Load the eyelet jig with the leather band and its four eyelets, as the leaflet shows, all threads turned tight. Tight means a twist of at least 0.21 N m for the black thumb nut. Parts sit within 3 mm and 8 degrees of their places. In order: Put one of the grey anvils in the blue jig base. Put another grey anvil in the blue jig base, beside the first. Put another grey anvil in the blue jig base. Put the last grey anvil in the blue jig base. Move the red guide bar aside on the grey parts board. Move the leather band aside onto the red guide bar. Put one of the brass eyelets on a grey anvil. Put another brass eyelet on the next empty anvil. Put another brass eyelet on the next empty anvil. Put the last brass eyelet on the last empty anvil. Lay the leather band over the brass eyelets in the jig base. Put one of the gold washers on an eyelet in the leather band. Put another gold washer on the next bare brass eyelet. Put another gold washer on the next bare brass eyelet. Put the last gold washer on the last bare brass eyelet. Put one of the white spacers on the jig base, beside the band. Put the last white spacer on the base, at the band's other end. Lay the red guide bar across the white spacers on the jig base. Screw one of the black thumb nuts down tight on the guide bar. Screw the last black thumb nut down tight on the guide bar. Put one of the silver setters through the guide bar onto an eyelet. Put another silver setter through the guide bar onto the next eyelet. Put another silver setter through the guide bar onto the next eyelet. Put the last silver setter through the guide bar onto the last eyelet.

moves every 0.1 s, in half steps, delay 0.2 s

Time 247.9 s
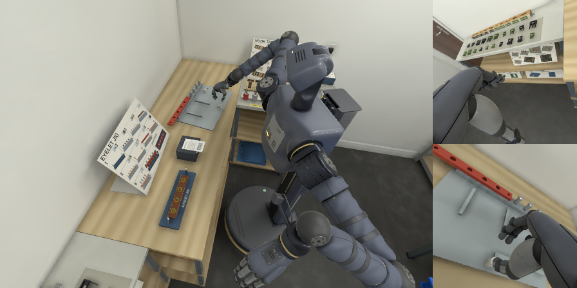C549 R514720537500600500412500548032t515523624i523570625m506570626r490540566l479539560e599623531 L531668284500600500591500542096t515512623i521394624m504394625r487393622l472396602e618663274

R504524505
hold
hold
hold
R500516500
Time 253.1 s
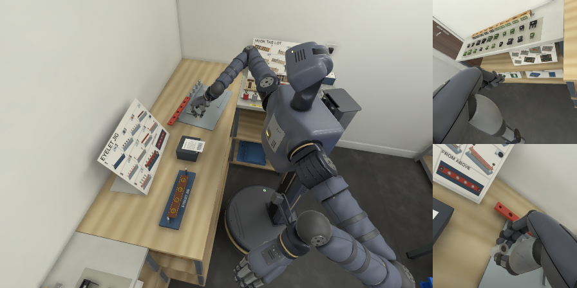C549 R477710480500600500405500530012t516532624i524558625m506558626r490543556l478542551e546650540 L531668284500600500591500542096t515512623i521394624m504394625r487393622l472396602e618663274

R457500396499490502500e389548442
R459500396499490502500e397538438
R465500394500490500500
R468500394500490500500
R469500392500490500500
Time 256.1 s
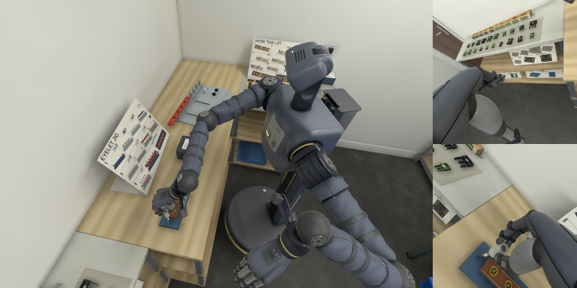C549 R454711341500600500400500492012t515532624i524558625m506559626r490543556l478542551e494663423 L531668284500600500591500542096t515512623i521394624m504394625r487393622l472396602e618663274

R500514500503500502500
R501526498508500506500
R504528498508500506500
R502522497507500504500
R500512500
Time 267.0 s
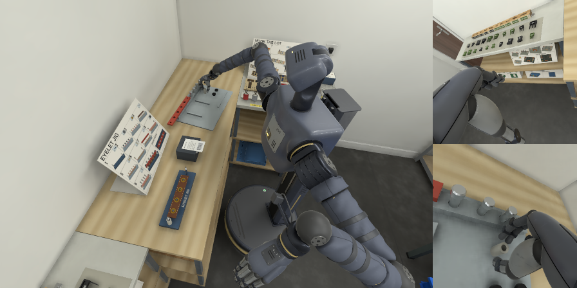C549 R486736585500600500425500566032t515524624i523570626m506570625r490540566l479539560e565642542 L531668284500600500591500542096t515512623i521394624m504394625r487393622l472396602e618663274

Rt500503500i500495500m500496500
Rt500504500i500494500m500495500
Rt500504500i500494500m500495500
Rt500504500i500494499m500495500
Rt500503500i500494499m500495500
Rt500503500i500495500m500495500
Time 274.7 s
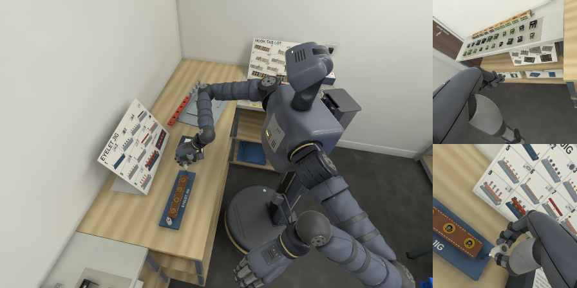C549 R467718405497600498400497506012t515532624i523558626m506559625r490543556l478542551e492672486 L531668284500600500591500542096t515512623i521394624m504394625r487393622l472396602e618663274

R500512500
R500516500
R500522500e502504501
R500528500e502506501
R500530500i499490496m500492497
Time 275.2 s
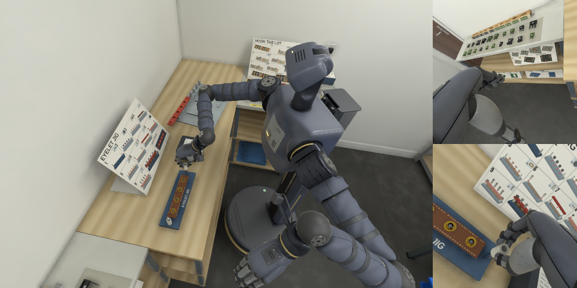C549 R467723405497600498400497506012t515532624i523558626m506559625r490543556l478542551e493674486 L531668284500600500591500542096t515512623i521394624m504394625r487393622l472396602e618663274

R502532501
R502532501
R500530500
R500524500
R500516500
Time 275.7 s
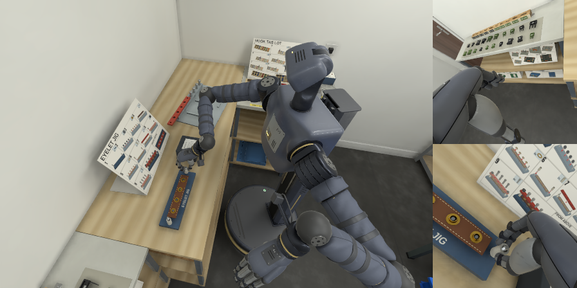C549 R467732405497600498400497506011t514532624i524556625m507560626r490543556l478542551e494678486 L531668284500600500591500542096t515512623i521394624m504394625r487393622l472396602e618663274

R500512500
R502510501
hold
hold
Rt503516495m499491496
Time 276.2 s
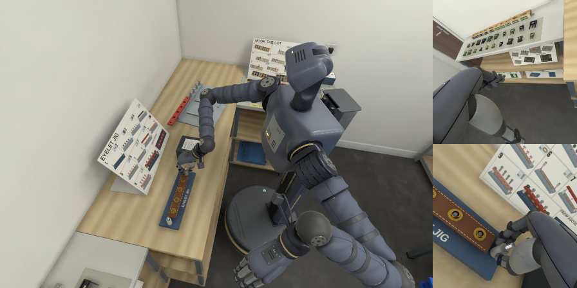C549 R467734405497600498400497506011t514532624i524556625m507560626r490543556l478542551e495679486 L531668284500600500591500542096t515512623i521394624m504394625r487393622l472396602e618663274

hold
Rt502512496i498494497m499493497
Rt500504499i499498499m500498499
Rt499499500i500501500m501501500
Rt499498500i500502500m501503500
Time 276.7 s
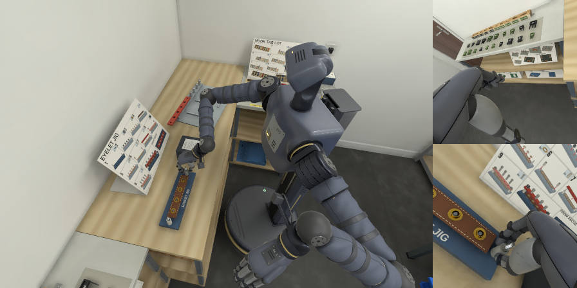C549 R467734405497600498400497506013t515531624i524558625m506560625r490543556l478542551e495679486 L531668284500600500591500542096t515512623i521394624m504394625r487393622l472396602e618663274

Rt499497500i500503500m500504500
Rt500496500i500504500m500504500
Rt500489500i500515500m500512500r500499502l500499501
Rt501488500i500517500m500514500r500498506l501497503
Ri500513500r500499504l501498505
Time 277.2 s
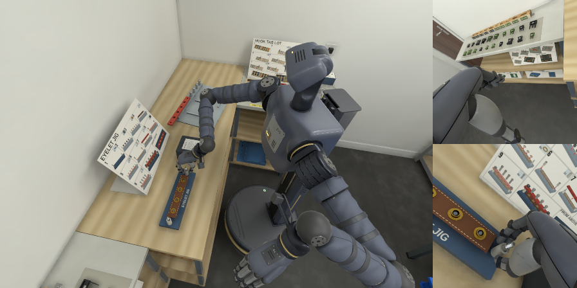C549 R467734405497600498400497506031t514523624i524568625m507569626r490542557l478541552e495679486 L531668284500600500591500542096t515512623i521394624m504394625r487393622l472396602e618663274

Rr500499503l500499503
Rr500500502l500500502
Rl500500502
Rr500500502
Rr500500502l501500502
Rr500500502l501500502
Rr500500502
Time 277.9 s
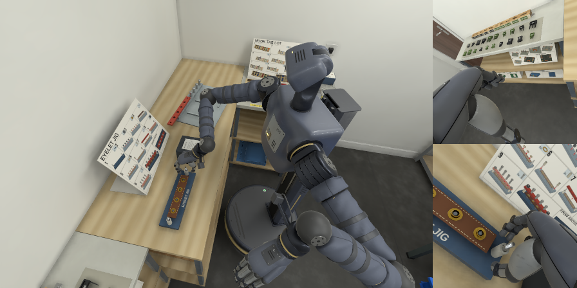C549 R467734405497600498400497506046t515516624i524577625m507578626r490541564l479539558e495679486 L531668284500600500591500542096t515512623i521394624m504394625r487393622l472396602e618663274

hold
R500498500r500499501l500500501
R500492500
R500476500
R498462503e492476504
R497450515
R495442533
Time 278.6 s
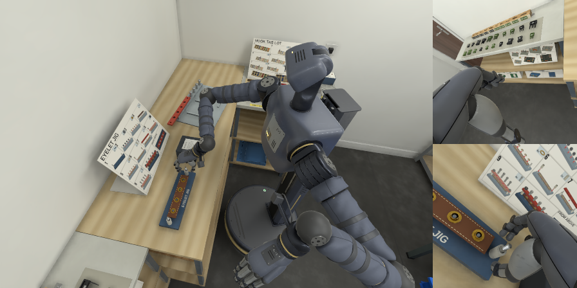C549 R467729405497600497400497506046t515516624i524577625m507578626r490540566l479539560e494677486 L531668284500600500591500542096t515512623i521394624m504394625r487393622l472396602e618663274

R491448557500502500500
R487458580501504498500
R484470595499506497500e537466585
R481480603499508497500e546464589
R483492607501508498500
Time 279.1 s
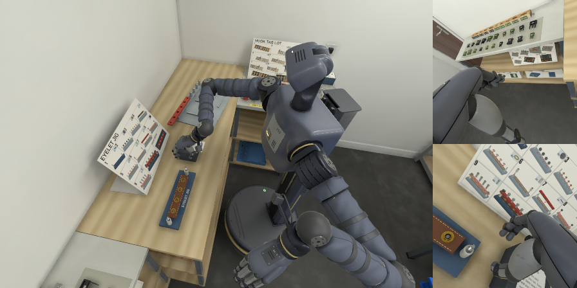C549 R464717425498600497400498509046t515516624i524577625m507578626r490540566l479539560e499668502 L531668284500600500591500542096t515512623i521394624m504394625r487393622l472396602e618663274

R483496607502508501500
R483500607500508500500
R481500608501508498500
R481500608501506498500
R482500606500506500500
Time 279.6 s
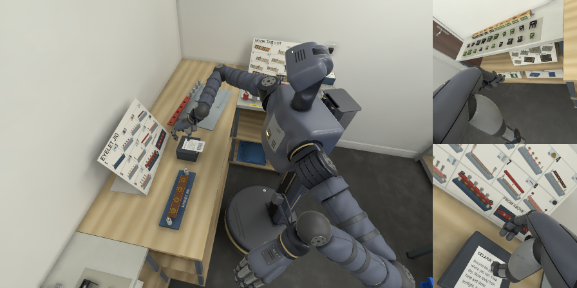C549 R459716451499600498401499516046t515516624i524577625m507578626r490540566l479539560e516662523 L531668284500600500591500542096t515512623i521394624m504394625r487393622l472396602e618663274

R483500607500508500500
R482500609501508498500
R482498606501508498500
R482498606502508501500
R482500606502508501500
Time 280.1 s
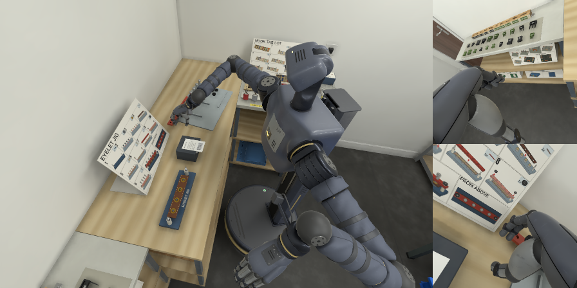C549 R455716479500600499402500522046t515516624i524577625m507578626r490540566l479539560e533655535 L531668284500600500591500542096t515512623i521394624m504394625r487393622l472396602e618663274

R482502609501508498500
R482502609501508498500
R482504606500508500500
R483510600502506501500
R485516591502506501500
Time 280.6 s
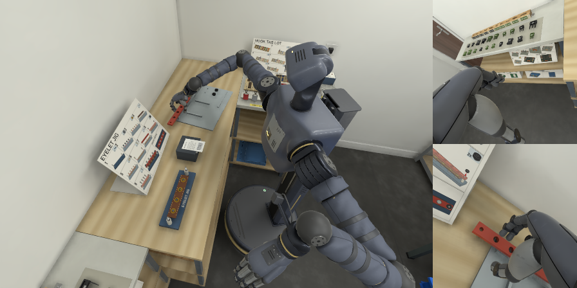C549 R449717511500600499405500530046t515516624i524577625m507578626r490540566l479539560e543651539 L531668284500600500591500542096t515512623i521394624m504394625r487393622l472396602e618663274

R486524578
R489530563
R495534540500502500500
R497532522
R499520509
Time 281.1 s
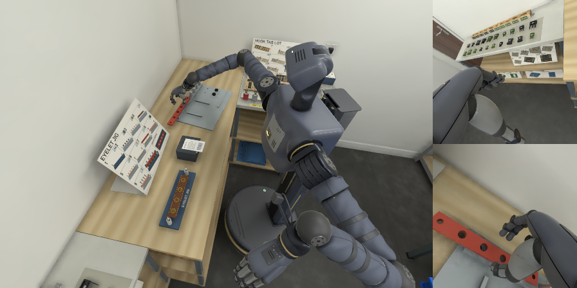C549 R446723527500600499405500532046t515516624i524577625m507578626r490540566l479539560e545651539 L531668284500600500591500542096t515512623i521394624m504394625r487393622l472396602e618663274

hold
hold
R501500498
R500504500
R499518502
R497532501
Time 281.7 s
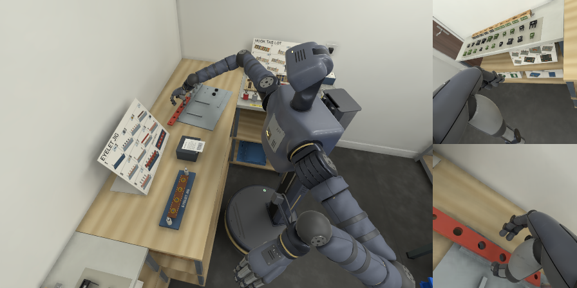C549 R446726528500600500405500532046t515516624i524577625m507578626r490540566l479539560e544652539 L531668284500600500591500542096t515512623i521394624m504394625r487393622l472396602e618663274

R497542501
R499542502500498500500
R500534500
R500524500
R500512500
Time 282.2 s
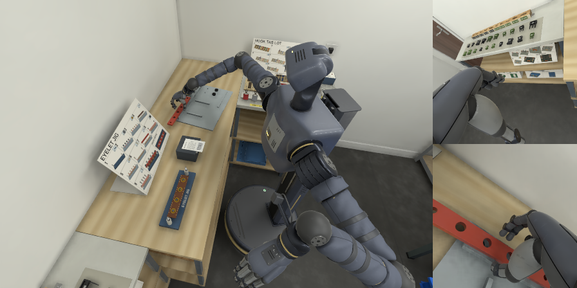C549 R446736528500600500405500531046t515516624i524577625m507578626r490540566l479539560e541655538 L531668284500600500591500542096t515512623i521394624m504394625r487393622l472396602e618663274

hold
hold
Rt500504500i500496500m500495500
Rt500505500i500495500
Rm500495500
Rt500504500i500495500m500494500
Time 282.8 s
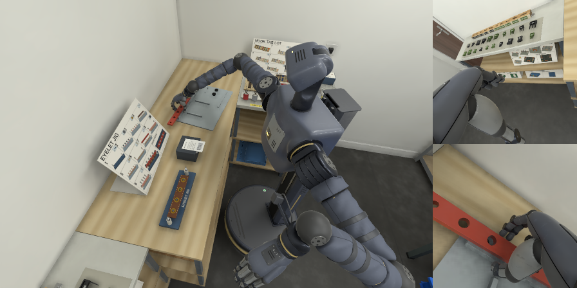C549 R446737528500600500405500532043t515518624i524575625m507575626r490540566l479539560e540655538 L531668284500600500591500542096t515512623i521394624m504394625r487393622l472396602e618663274

Rt500504500i500495500m500495500
Ri499500500m500499500
Rt500504500
Ri499497500m500496499
Rt501514497i499491498m499491497r500501498l500501498
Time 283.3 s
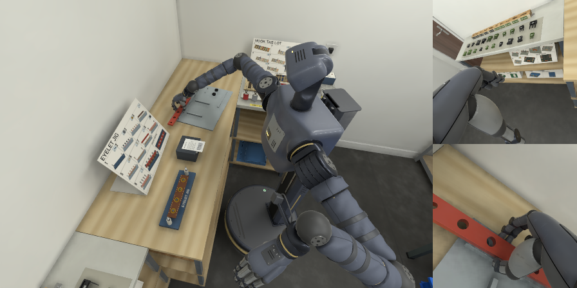C549 R446737528500600500405500532033t515523624i524571625m507571626r490540566l479539560e540655538 L531668284500600500591500542096t515512623i521394624m504394625r487393622l472396602e618663274

Rt502522493i499487497m499487495r500500497l501500497
Rt502525492i499488497m499487495l501500497
Rt502525492i499488497m500487496r500500497l501501497
Rr500500497l501500498
Rl500500498
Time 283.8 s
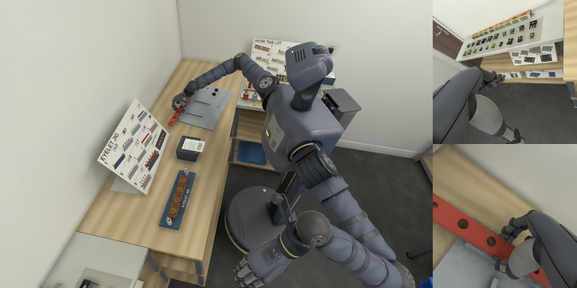C549 R446737528500600500405500531029t515525624i523568625m506568625r490540563l479539556e540655538 L531668284500600500591500542096t515512623i521394624m504394625r487393622l472396602e618663274

R500500500r500500497l500500498
hold
R500496500m499487495r500501497l500501498
R500488500
R500472500
R501456496r500501499l500501498
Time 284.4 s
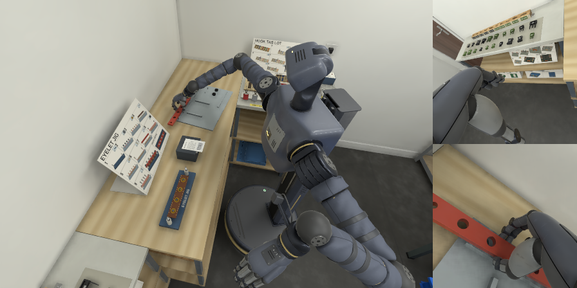C549 R446737528500600500405500532028t515525624i524568625m507568625r490541558l479540553e541655538 L531668284500600500591500542096t515512623i521394624m504394625r487393622l472396602e618663274

R501442484
R502436468
R505438446r499501499
R508446421500498500500
R508462402
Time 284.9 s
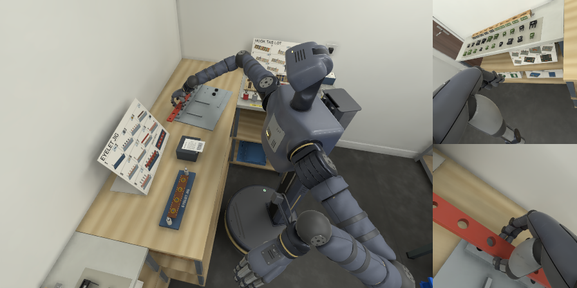C549 R446724524500600500405500532028t515525624i524568625m507568625r490542557l478541551e544652539 L531668284500600500591500542096t515512623i521394624m504394625r487393622l472396602e618663274

R509474393500496500500
R510484389
R510494389
R510498389500496500500e446520476
R510498389
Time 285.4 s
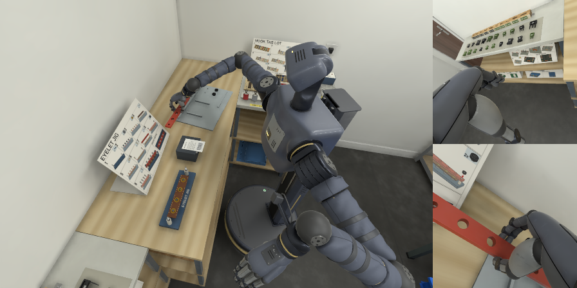C549 R449717497500600500404500530028t516525624i524568625m507568625r489542556l478541551e536655536 L531668284500600500591500542096t515512623i521394624m504394625r487393622l472396602e618663274

R511498387500496500500
R511500387
R510498389499498497500
R510498389499496497500
R510498389500496500500e431526437
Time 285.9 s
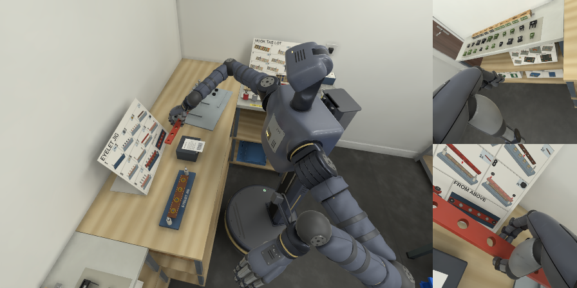C549 R452717467499600500404499527028t516525624i524568625m507568625r489542556l478541551e520663526 L531668284500600500591500542096t515512623i521394624m504394625r487393622l472396602e618663274

R513498388500496500500e433524431
R513498388e434524422
R510498389500498500500e437524414
R510498389500496500500e443520409
R510498389e450518406
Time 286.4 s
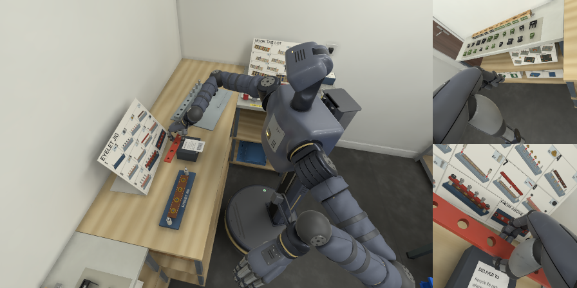C549 R455717434500600500403500524028t515525624i524568625m507568625r489542556l478541551e502670506 L531668284500600500591500542096t515512623i521394624m504394625r487393622l472396602e618663274

R510498389500496500500e456516401
R513498388e461512397
R513498388e468510397
R512498390499496502500e477508395
R509498393e485506401
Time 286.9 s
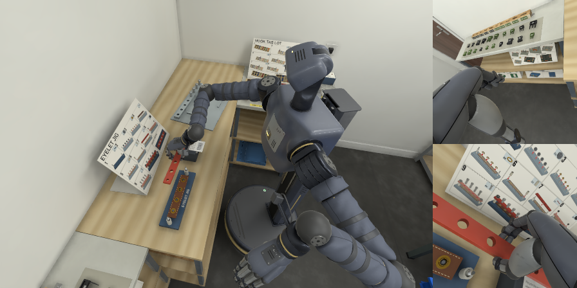C549 R457717407500600500402500521028t516525624i524568625m507568625r489542556l478541551e491674479 L531668284500600500591500542096t515512623i521394624m504394625r487393622l472396602e618663274

R509498400e491502402
R509500415e496500416
R509500426500498500500e500498428
R506502441e502498446
R505502457
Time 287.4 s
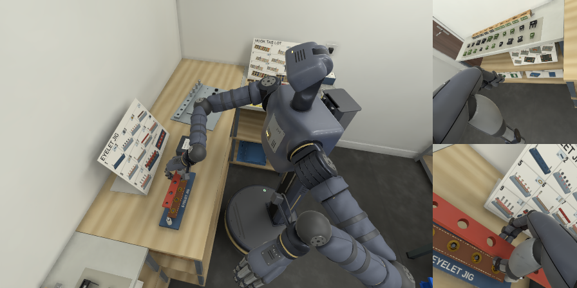C549 R460717380500600500402500520028t516525624i524568625m507568625r489542556l478541551e489674455 L531668284500600500591500542096t515512623i521394624m504394625r487393622l472396602e618663274

R503500478
hold
hold
hold
hold
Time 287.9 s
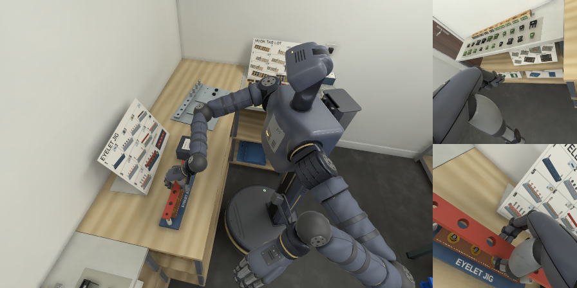C549 R461718373500600500402500519028t516525624i524568625m507568625r489542556l478541551e489674449 L531668284500600500591500542096t515512623i521394624m504394625r487393622l472396602e618663274

R502510501
R502522501
R502522501501500503500
R500516500
hold
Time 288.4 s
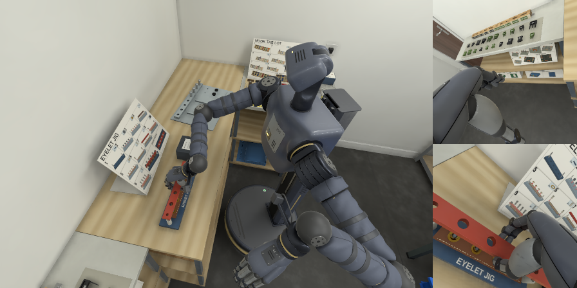C549 R461721373500600500402500519028t516525624i524568625m507568625r489542556l478541551e490676449 L531668284500600500591500542096t515512623i521394624m504394625r487393622l472396602e618663274

hold
hold
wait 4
R501500503
R501502503503502499500
R501504503
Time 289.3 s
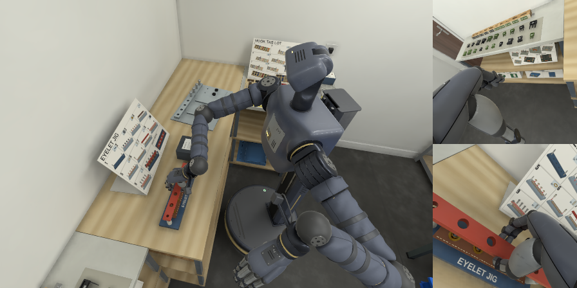C549 R461723373499600500402499519028t516525624i524568625m507568625r489542556l478541551e490677449 L531668284500600500591500542096t515512623i521394624m504394625r487393622l472396602e618663274

R500504500500500500500
R500506500
R502508501
R502512501
R500514500
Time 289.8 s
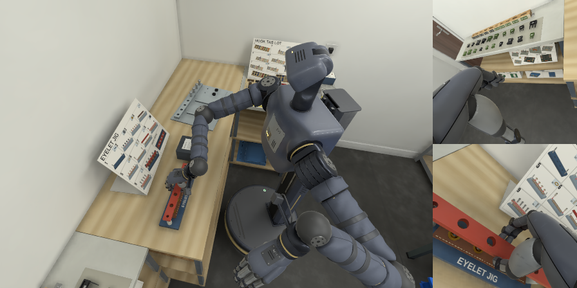C549 R461725373499600501402499520028t516525624i524568625m507568625r489542556l478541551e490678449 L531668284500600500591500542096t515512623i521394624m504394625r487393622l472396602e618663274

R500516500
R500516500
R502512501
R502508501
R502504501
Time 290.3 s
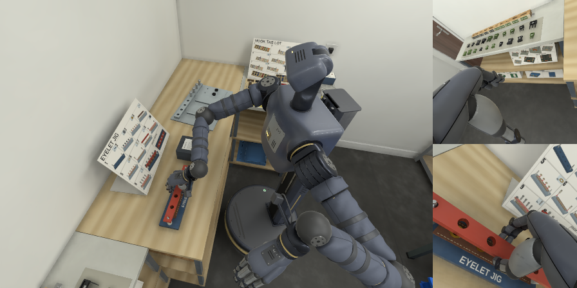C549 R461729373499600501402499520028t516525624i524568625m507568625r489542556l478541551e491680449 L531668284500600500591500542096t515512623i521394624m504394625r487393622l472396602e618663274

R502504501
hold
hold
hold
R502500501t500512497i499493499m499493498
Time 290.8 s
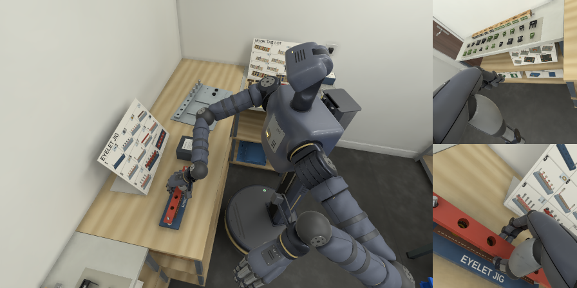C549 R461730373499600501402499520029t516525624i524569625m507569626r489542556l478541551e492681449 L531668284500600500591500542096t515512623i521394624m504394625r487393622l472396602e618663274

Rt500499500i500499500m500499500
Rt500498500i500501500m500501500
Rt500497500i500503500m500503500
Rt500497500i500504500m500504500
Rt500497500i500504500m500504500
Ri500502500r500499501l500499501
Rr501497503
Rr500498506l500499504
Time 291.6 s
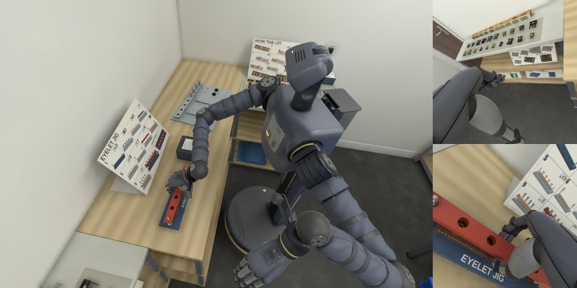C549 R461730373499600501402499520039t516520624i524574626m507574626r490542556l478541551e492681449 L531668284500600500591500542096t515512623i521394624m504394625r487393622l472396602e618663274

Rm500500499r500499505
Rt499499500l501499506
Rr500500502
Rr500500502l501499504
R500496500r500500502
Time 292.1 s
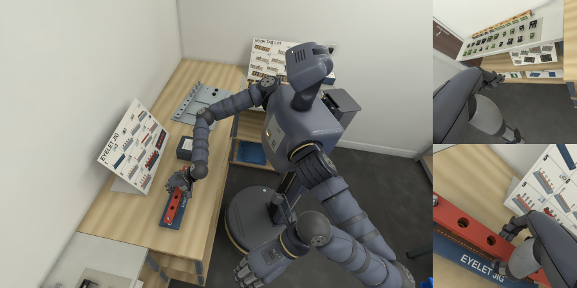C549 R461730373499600501402499520040t515519624i524574626m507574625r490540562l478540556e492681449 L531668284500600500591500542096t515512623i521394624m504394625r487393622l472396602e618663274

R499484502r500500502
R499468502r500500502e492480502
R503458514e488476514
R505454535
R508458560500502500500
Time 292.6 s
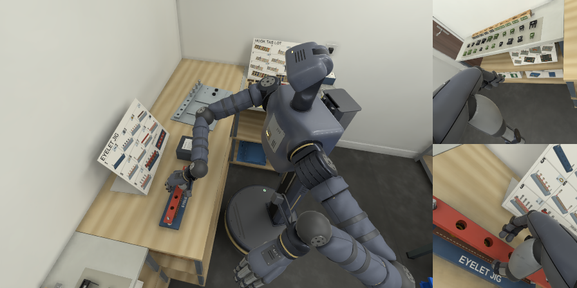C549 R461725374499600501402499520040t515519624i524574626m507574625r490540566l479539559e490677450 L531668284500600500591500542096t515512623i521394624m504394625r487393622l472396602e618663274

R512468583500504500500
R516480598500506500500
R518488606501508498500e506492595
R517494608501510498500
R517498608501510498500
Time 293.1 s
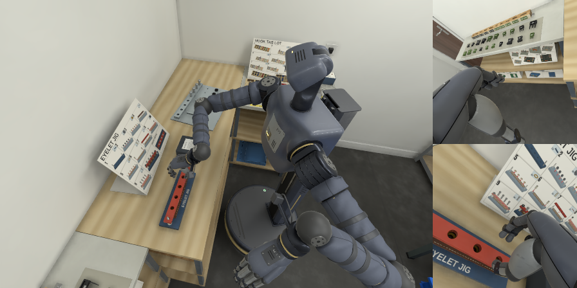C549 R464717396498600501403498524040t515519624i524574626m507574625r490540566l479539559e490676471 L531668284500600500591500542096t515512623i521394624m504394625r487393622l472396602e618663274

R518500609501512498500
R520500610500512500500
R521500608500512500500e541486597
R520500607501512498500e545478598
R518500609501512498500
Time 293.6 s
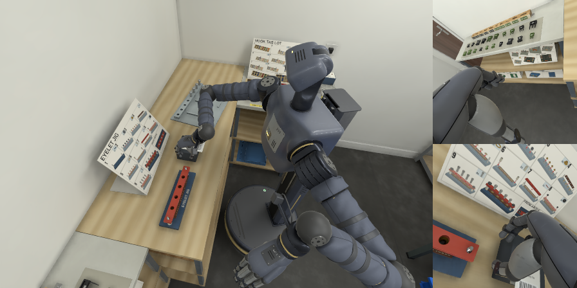C549 R469717422498600501405498533040t515519624i524574626m507574625r490540566l479539559e498674497 L531668284500600500591500542096t515512623i521394624m504394625r487393622l472396602e618663274

R518500609500510500500
R521500608500510500500
R521500608500512500500
R522500607501512498500
R522500607501512498500
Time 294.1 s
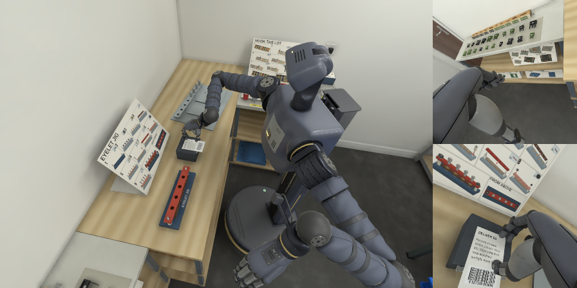C549 R474717455499600501410499543040t515519624i524574626m507574625r490540566l479539559e516668522 L531668284500600500591500542096t515512623i521394624m504394625r487393622l472396602e618663274

R521500608500512500500
R521500608500512500500
R522498607500510500500
R522498607500510500500
R524500608500512500500
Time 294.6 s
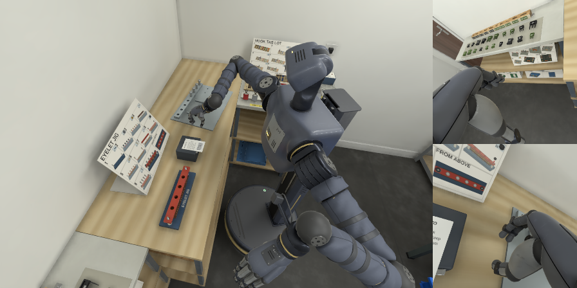C549 R480717483499600501415499553040t515519624i524574626m507574625r490540566l479539559e543653539 L531668284500600500591500542096t515512623i521394624m504394625r487393622l472396602e618663274

R524500608500512500500e593442512
R524500608500512500500
R524500608500512500500
R524500608500512500500
R525498606500512500500
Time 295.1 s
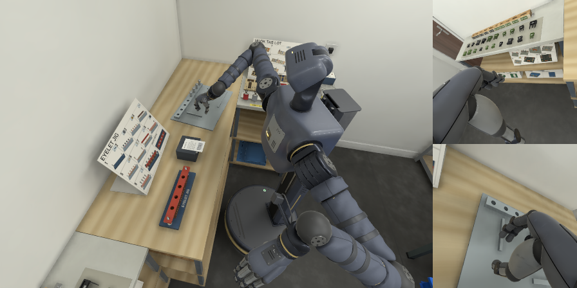C549 R487717512500600501421499561040t515519624i524574626m507574625r490540566l479539559e567637541 L531668284500600500591500542096t515512623i521394624m504394625r487393622l472396602e618663274

R527498607500512500500e557468490
R527500607500510500500
R525500606500510500500
R527500607500512500500
R527502607500512500500
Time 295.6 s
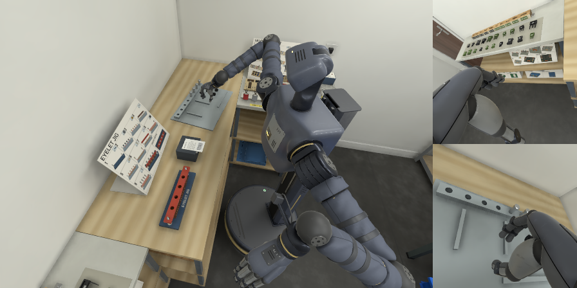C549 R493717538500600500427500568040t515519624i524574626m507574625r490540566l479539559e580628539 L531668284500600500591500542096t515512623i521394624m504394625r487393622l472396602e618663274

R527506607500512500500
R526512602500510500500
R525520596500508500500
R522528582502506501500
R517538564
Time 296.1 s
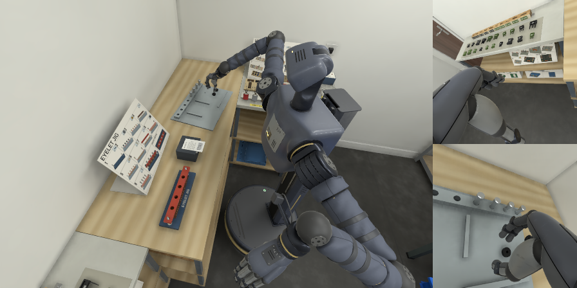C549 R500719566500600499434501575040t515519624i524574626m507574625r490540566l479539559e581625538 L531668284500600500591500542096t515512623i521394624m504394625r487393622l472396602e618663274

R511542544
R506542523
R502530508
R501514503
hold
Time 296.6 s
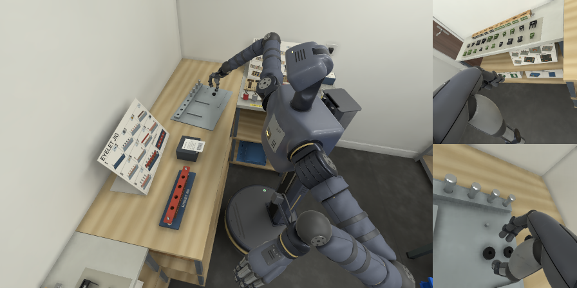C549 R503729579500600500436500576040t515519624i524574626m507574625r490540566l479539559e577629540 L531668284500600500591500542096t515512623i521394624m504394625r487393622l472396602e618663274

hold
hold
R498516499
R498532499
R498542499
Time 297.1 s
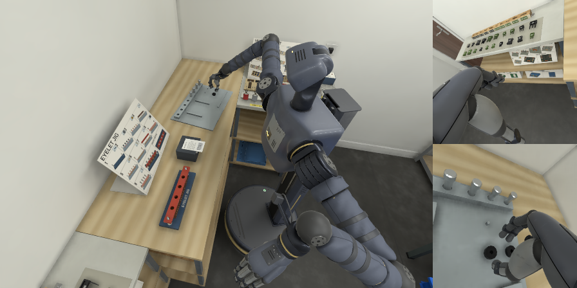C549 R503731579500600500436500577040t515519624i524574626m507574625r490540566l479539559e576630540 L531668284500600500591500542096t515512623i521394624m504394625r487393622l472396602e618663274

R498542499
R498534499
R501524498
R503512499
hold
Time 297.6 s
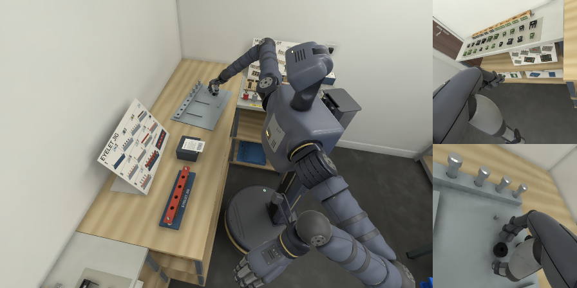C549 R503741579500600500436500577040t515519624i524574626m507574625r490540566l479539559e573636541 L531668284500600500591500542096t515512623i521394624m504394625r487393622l472396602e618663274

R500500500
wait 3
Rt500505500i500494500m500496500
hold
Ri500494500m500496500
Rt500504500i500494499m500496500
